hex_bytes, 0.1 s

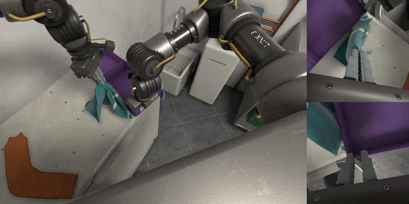R -70 551 339, -23 95 22, 68 0 74, 14. L -187 413 357, 14 99 -1, -17 2 -98, 2. Base. Camera 1492, 0 84 54, 100 0 0

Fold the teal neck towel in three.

7E981182D801820802DEA8927E17E77DD7AB871FFF800800800
